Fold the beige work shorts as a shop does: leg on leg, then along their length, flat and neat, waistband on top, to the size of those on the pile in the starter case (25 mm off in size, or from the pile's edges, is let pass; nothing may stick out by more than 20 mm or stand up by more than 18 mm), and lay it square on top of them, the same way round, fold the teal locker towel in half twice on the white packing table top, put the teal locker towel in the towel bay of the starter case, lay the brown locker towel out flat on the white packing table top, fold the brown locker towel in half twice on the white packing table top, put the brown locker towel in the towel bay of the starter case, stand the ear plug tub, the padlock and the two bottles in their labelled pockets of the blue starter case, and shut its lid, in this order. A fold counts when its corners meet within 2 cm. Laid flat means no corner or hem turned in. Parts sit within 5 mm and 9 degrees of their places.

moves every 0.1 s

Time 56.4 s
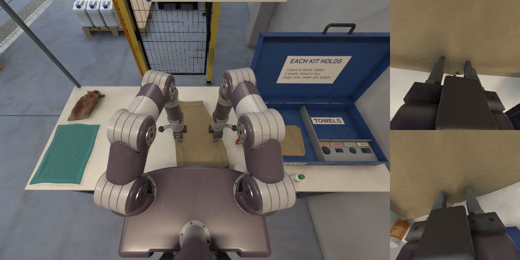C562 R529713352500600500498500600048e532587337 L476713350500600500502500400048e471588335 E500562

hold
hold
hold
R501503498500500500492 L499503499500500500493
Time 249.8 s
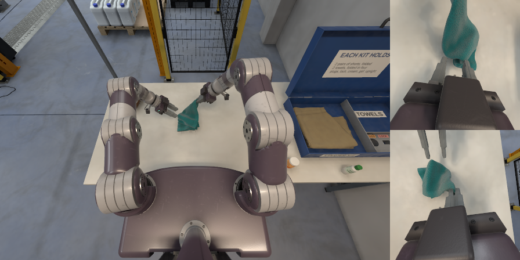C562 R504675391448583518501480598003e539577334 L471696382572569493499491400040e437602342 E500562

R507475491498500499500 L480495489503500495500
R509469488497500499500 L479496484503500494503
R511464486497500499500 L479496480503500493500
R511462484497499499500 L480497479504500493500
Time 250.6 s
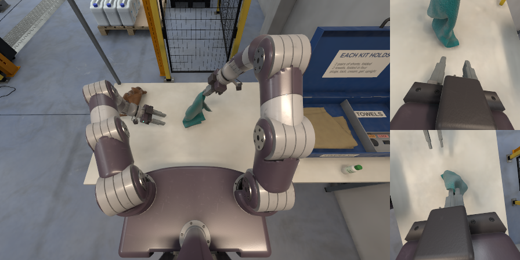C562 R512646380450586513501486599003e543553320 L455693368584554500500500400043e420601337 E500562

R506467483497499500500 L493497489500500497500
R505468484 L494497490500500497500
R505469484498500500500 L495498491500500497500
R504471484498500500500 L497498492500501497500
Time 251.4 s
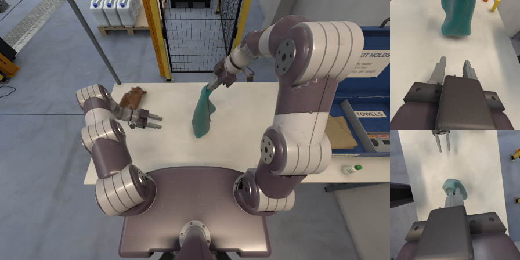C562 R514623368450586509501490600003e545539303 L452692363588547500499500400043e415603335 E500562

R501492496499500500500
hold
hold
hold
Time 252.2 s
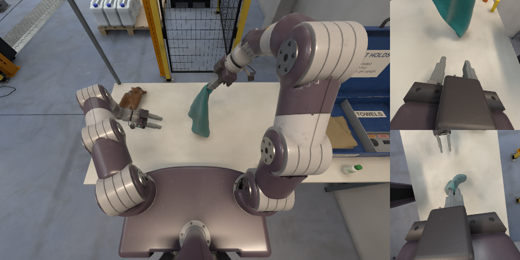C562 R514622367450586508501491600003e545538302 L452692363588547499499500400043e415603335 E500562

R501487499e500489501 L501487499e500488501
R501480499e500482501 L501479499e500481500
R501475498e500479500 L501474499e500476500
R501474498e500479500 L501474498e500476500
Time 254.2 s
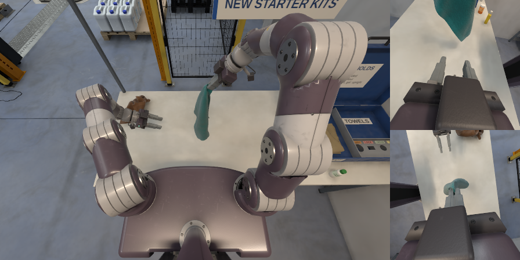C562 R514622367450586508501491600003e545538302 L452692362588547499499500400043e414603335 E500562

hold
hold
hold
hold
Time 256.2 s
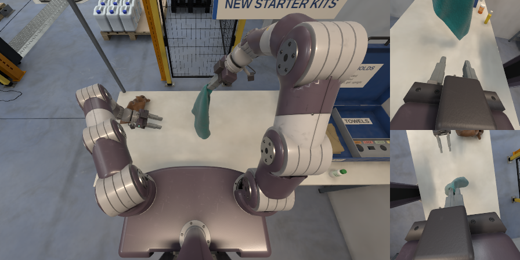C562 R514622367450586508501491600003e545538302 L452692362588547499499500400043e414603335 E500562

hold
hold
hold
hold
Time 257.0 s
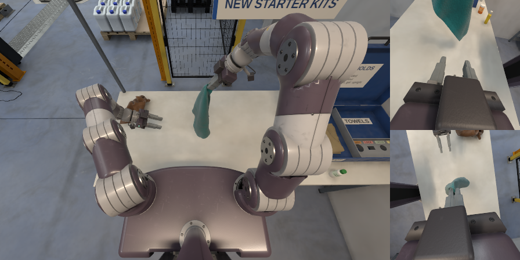C562 R514622367450586508501491600003e545538302 L452692362588547499499500400043e414603335 E500562

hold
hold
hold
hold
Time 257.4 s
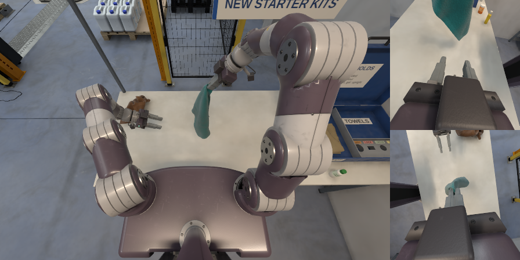C562 R514622367450586508501491600003e545538302 L452692362588547499499500400043e414603335 E500562

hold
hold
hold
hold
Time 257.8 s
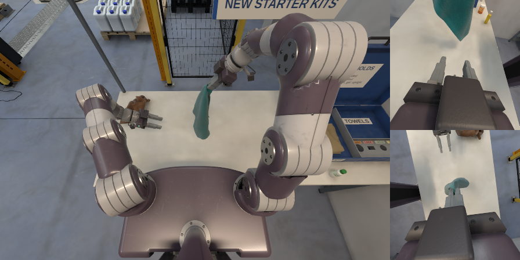C562 R514622367450586508501491600003e545538302 L452692362588547499499500400043e414603335 E500562

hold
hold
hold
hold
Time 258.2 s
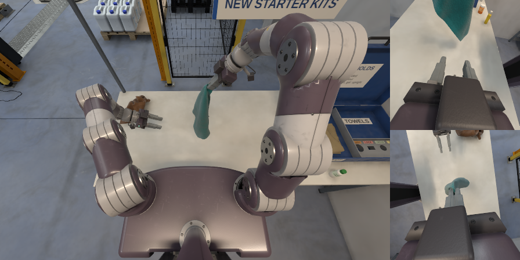C562 R514622367450586508501491600003e545538302 L452692362588547499499500400043e414603335 E500562

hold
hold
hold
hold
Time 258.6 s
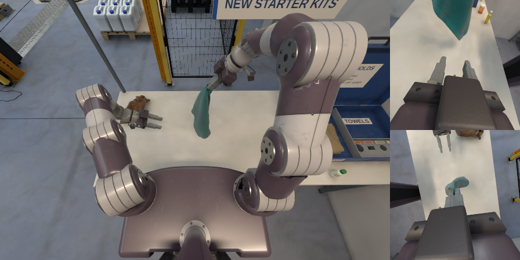C562 R514622367450586508501491600003e545538302 L452692362588547499499500400043e414603335 E500562

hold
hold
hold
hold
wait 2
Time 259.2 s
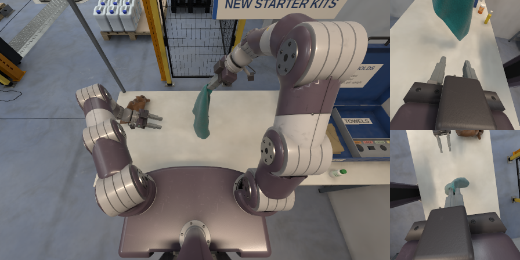C562 R514622367450586508501491600003e545538302 L452692362588547499499500400043e414603335 E500562

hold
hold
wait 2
R501499499503494500500
R501499499506488499500
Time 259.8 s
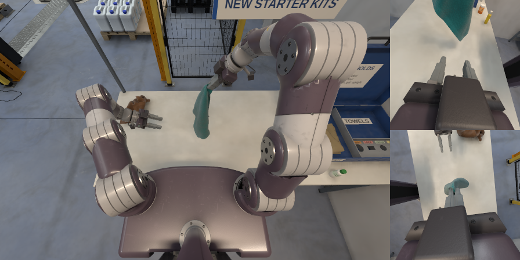C562 R514622367450586508495488599003e545538302 L452692363588547499499500400043e414603335 E500562

R501499498509485499500
R501500498510483499500
R501499499511481498500
R501499499513479498500
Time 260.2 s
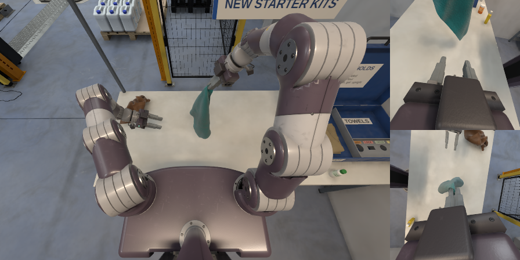C562 R514622367450586508468473591003e545538302 L452692362588547499499500400043e414603335 E500562

R501499498514477498500
R501499498513477498500
R501499499514476498500
R501499499514475499500
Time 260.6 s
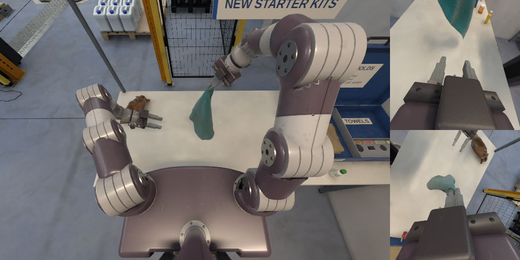C562 R515622367450586508438458566003e545538302 L452692363588547499499500400043e414603335 E500562

R501499499514476499500
R501499499514476498500
R501499498514477498500
R501499498513478498500
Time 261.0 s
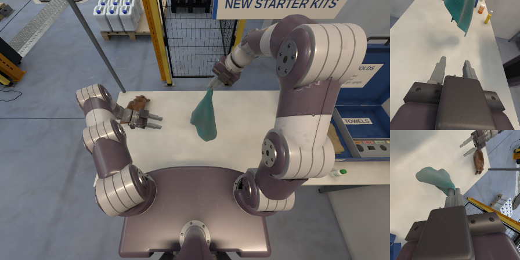C562 R515622367450586508419450531003e545539302 L452692362588547499499500400043e414603335 E500562

R501499499512480498500
R500499499510482499500
R501499499509484499500
R501499499508487499500
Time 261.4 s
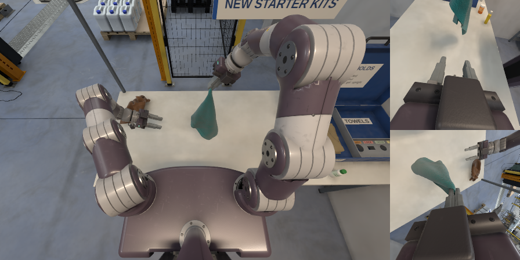C562 R515622367450586508413450501003e545539302 L452692362588547499499500400043e415603335 E500562

R501499498505492499500
hold
hold
hold
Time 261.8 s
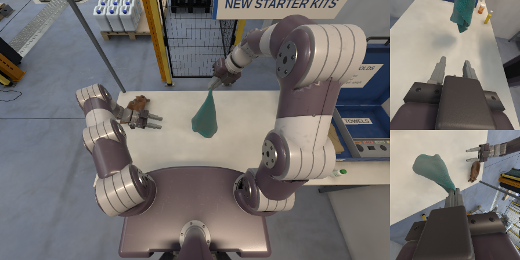C562 R514622367450586508413451496003e545539302 L452692363588547499499500400043e414603335 E500562

hold
hold
R501499499
hold
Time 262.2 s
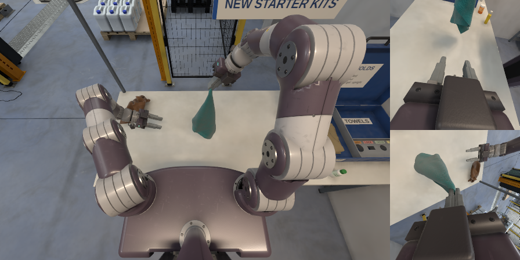C562 R514622367450586508413451496003e545539302 L452692362588547499499500400043e414603335 E500562

hold
hold
hold
hold
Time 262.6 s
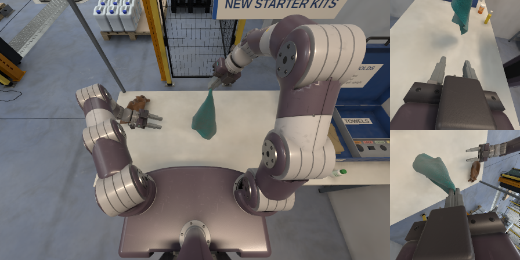C562 R515622367450586508413451496003e545539302 L452692362588547499499500400043e414603335 E500562

hold
hold
hold
hold
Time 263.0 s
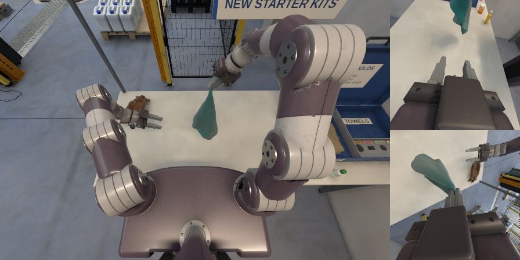C562 R515622367450586508413451496003e545539302 L452692362588547499499500400043e414603335 E500562

hold
hold
hold
hold
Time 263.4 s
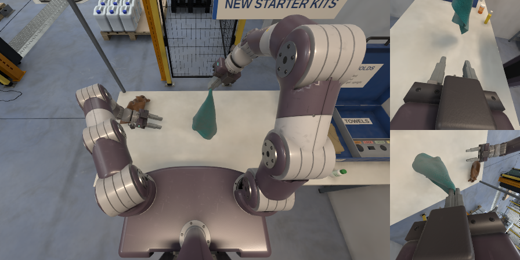C562 R515622367450586508413451496003e545539302 L452692362588547499499500400043e414603335 E500562

hold
hold
hold
hold
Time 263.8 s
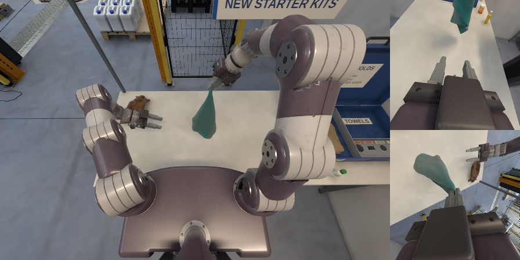C562 R515622367450586508413451496003e545539302 L452692362588547499499500400043e414603335 E500562

hold
hold
R501499499503494500500 L502498500
R501499499506489499500 L503496501500500499500
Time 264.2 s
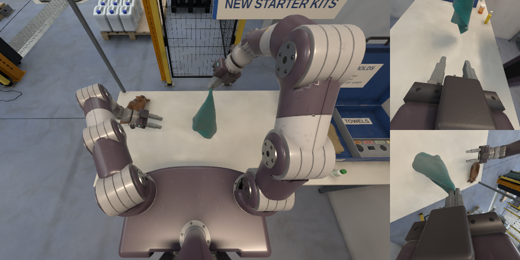C562 R515622367450586508413451489003e545539302 L452692363588547499499500400043e415603335 E500562

R501499499508486499500 L504495501
R501499498510483499500 L505495501500500499500
R501499498511481499500 L505494501500500499500
R501499498512480499500 L505494501500500498503
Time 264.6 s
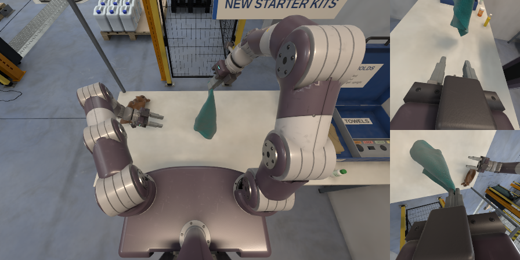C562 R515622367450586508419457460003e545539302 L454690364589545499499500400044e416602335 E500562

R501499499512479498500 L506493502
R501499499513478498500 L506493503500500498500
R500499499514476498500 L506493503
R501499498514475498500 L506493502501500498500
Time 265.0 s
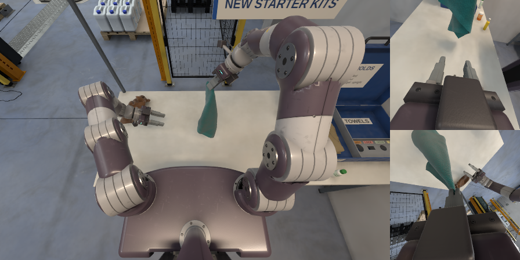C562 R514622367450586508438471427003e545539301 L456687365590543499499500400046e417601336 E500562

R501499498514475498500 L506492502501500498500
R501499499514475498500 L507492502500500498500
R501499499515475498500 L507492502500500498500
R501499498515475498500 L506493502500500498500
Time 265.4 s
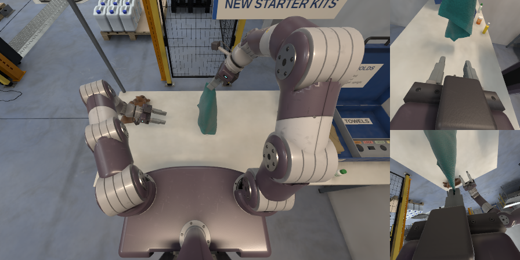C562 R515622367450586508469491405003e545540301 L459684367592540499499500400046e418600336 E500562

R501499498514475498500 L506493502500500498500
R500499499514475498500 L507493503500500498503
R500499499514476498500 L507493503500500498500
R501499499513477498500 L506493502500499498500
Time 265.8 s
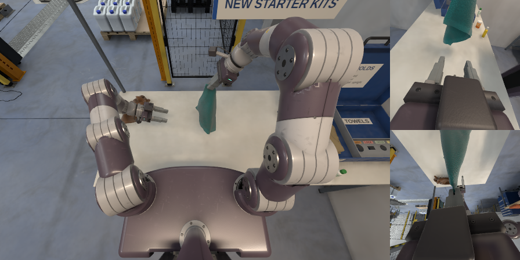C562 R514622367450586508506513401003e545540301 L461682368593538499499500400049e420600337 E500562

R501499498513478499500 L505493502500499498500
R501499498512479499500 L505494501
R501499499511481498500 L505494501500500499500
R501499499510483498500 L504494501500500498500
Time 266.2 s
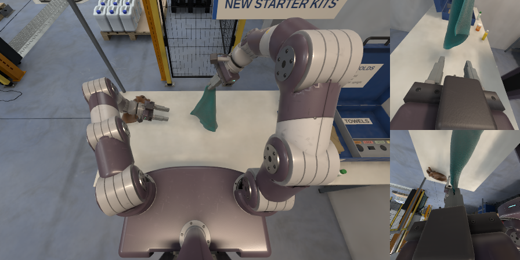C562 R514622367450586508536529411003e545540301 L463679369593536500500500400049e421599338 E500562

R501499499509485499500 L504495502
R501499499507487499500 L504496501
R501499499504492499500
hold
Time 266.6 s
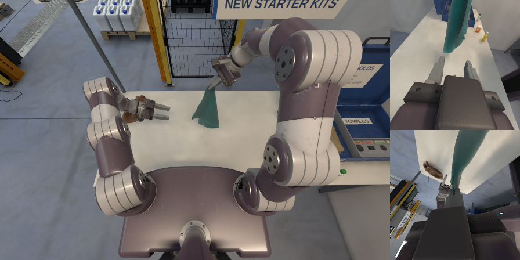C562 R515622367450586508550535421003e545541301 L464678370594535500500500400049e422598338 E500562

R500500498
hold
hold
hold
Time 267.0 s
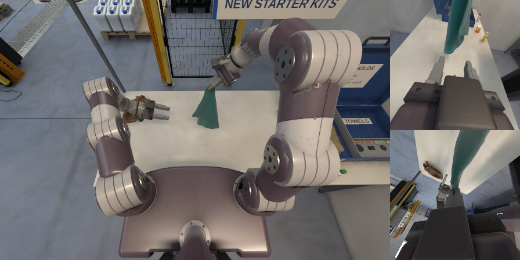C562 R514622367450586507549535421003e545541301 L464678370594535500500500400049e422598338 E500562

hold
hold
hold
hold
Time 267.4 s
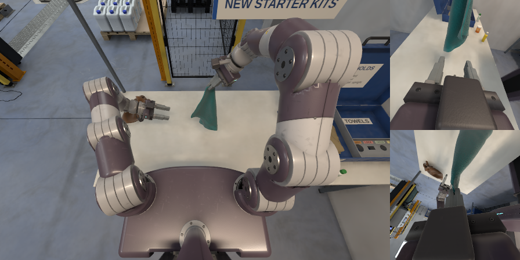C562 R514622367450586507549535421003e545541301 L464678370594535500500500400049e422598338 E500562

hold
hold
hold
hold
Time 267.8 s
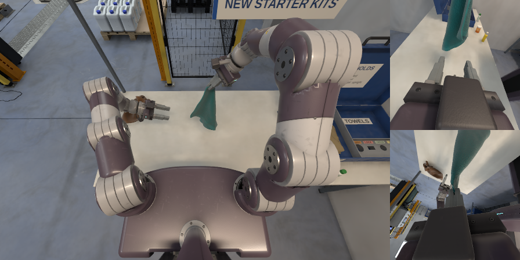C562 R514622367450586508549535420003e545541301 L464678370594535500500500400049e422598338 E500562

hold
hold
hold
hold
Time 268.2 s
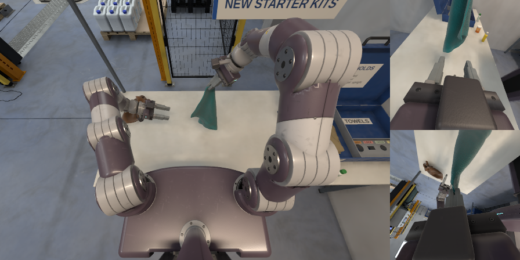C562 R514622367450586508549535420003e545541301 L464678370594535500500500400049e422598338 E500562

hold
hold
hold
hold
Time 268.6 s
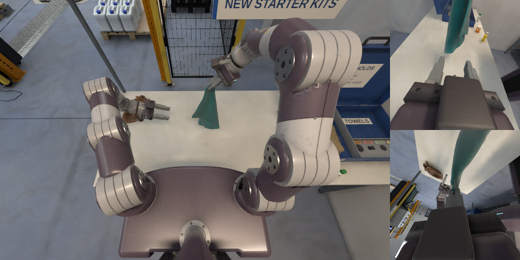C562 R514622367450586508549535421003e545541301 L464678370594535500500500400049e422598338 E500562

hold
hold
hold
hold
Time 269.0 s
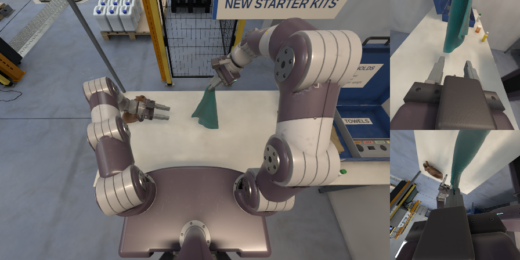C562 R514622367450586508549535420003e545541301 L464678370594535500500500400049e422598338 E500562

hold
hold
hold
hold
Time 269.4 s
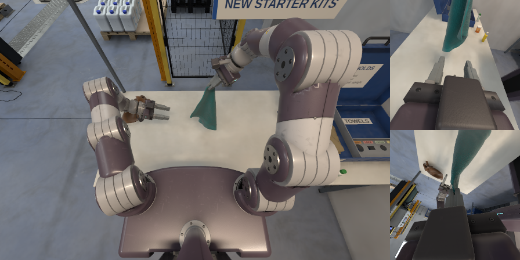C562 R514622367450586508549535420003e545541301 L464678370594535500500500400049e422598338 E500562

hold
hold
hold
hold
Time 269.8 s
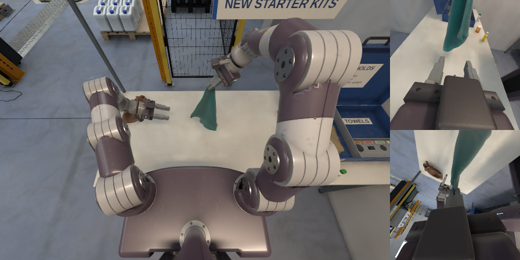C562 R514622367450586507549535420003e545541301 L464678370594535500500500400049e422598338 E500562

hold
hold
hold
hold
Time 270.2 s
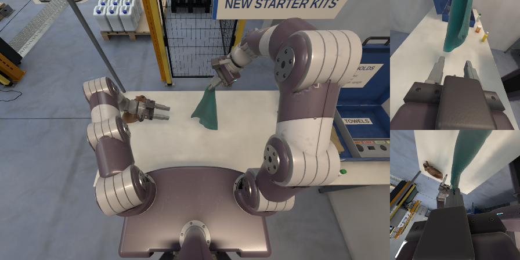C562 R514622367450586507549535420003e545541301 L464678370594535500500500400049e422598338 E500562

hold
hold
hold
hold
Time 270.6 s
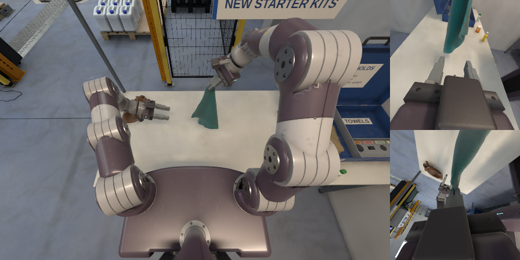C562 R514622367450586508549535420003e545541301 L464678370594535500500500400049e422598338 E500562

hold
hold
L505498495501498498500
L510497491501496497500
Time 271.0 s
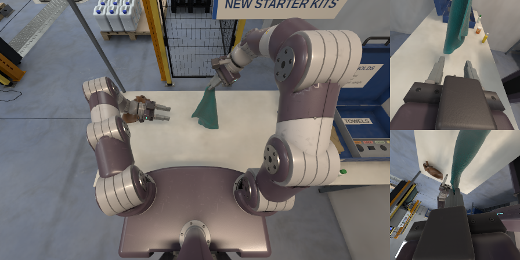C562 R514622367450586507549535420003e545541301 L466678369594533502502500400049e422598338 E500562

L513496490501494496500
L516496489501493495500
L520497490501492494500
L522497491501491494500
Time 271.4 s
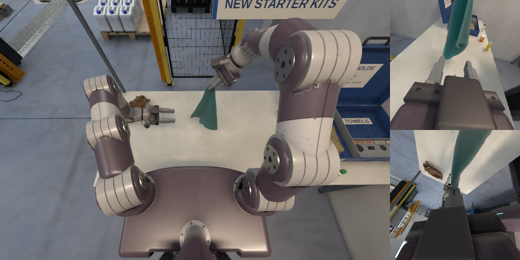C562 R514622367450586507549535421003e545541301 L473677365596526513514501401049e424596338 E500562

L524498493501491493500
L526498495501491493500
L527499496501491494500
L528499497501491494500
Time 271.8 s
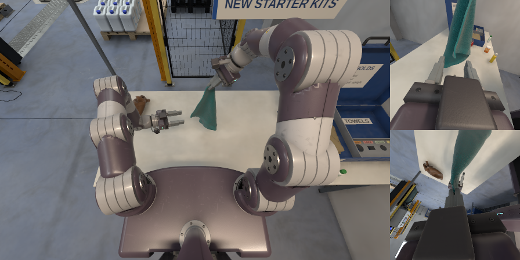C562 R514622367450587507549535420003e545541301 L484677363595517527527500404049e430598340 E500562

L528500500
L529501504501498498497
L528502507
L526503508
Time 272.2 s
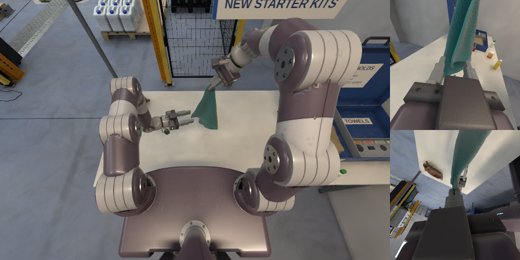C562 R514622367450587508549535420003e545541301 L496678366594514530531500405046e440601342 E500562

L522503508
L518503507
L510501504
L503499501
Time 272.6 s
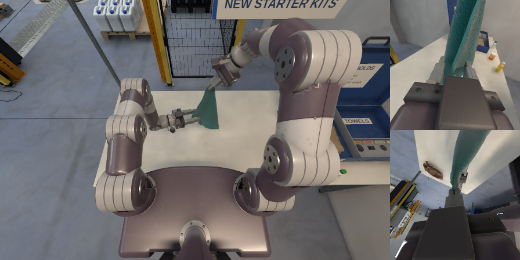C562 R514622367450586507549535421003e545541301 L502679368594514530531500405046e447603343 E500562

hold
L500499499500500500484
hold
hold
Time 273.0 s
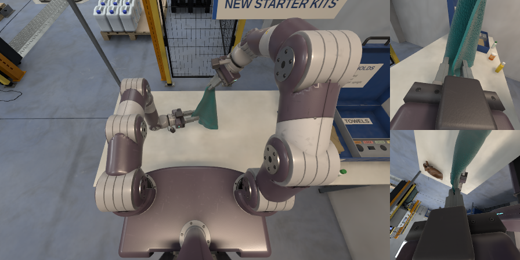C562 R514622367450586508549535421003e545541301 L503679368594514530531500405030e448603343 E500562

hold
L500499499500500500484
hold
L500499499500500500493
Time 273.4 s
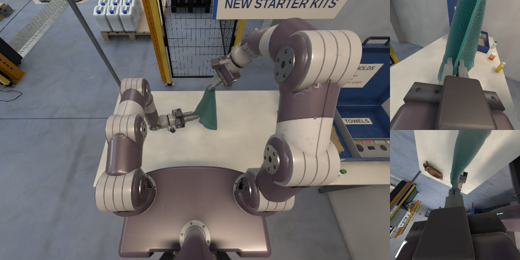C562 R514622367450586508549535420003e545541301 L503679368594514530531500405007e448603343 E500562

L500499499500500500493
hold
hold
hold
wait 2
